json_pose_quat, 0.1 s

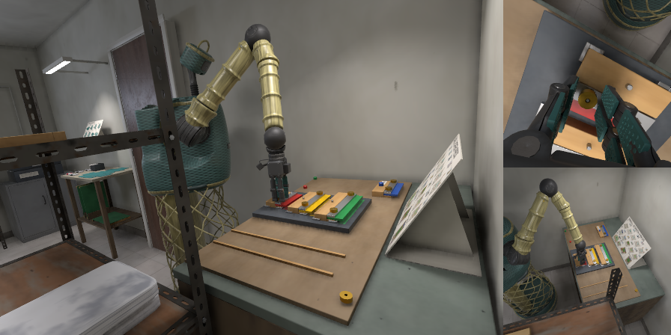R 491 -420 80, 0 1 -100, 32 95 0, 35. Camera 563 -1425 404, -17 97 -19, 98 15 -12
{"arm": {"position": [0.491, -0.420, 0.080], "rotation": [0.002, -0.160, -0.987, -0.002], "gripper": 0.035}}

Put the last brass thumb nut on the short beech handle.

{"arm": {"position": [0.491, -0.420, 0.081], "rotation": [0.003, -0.161, -0.987, -0.002]}}
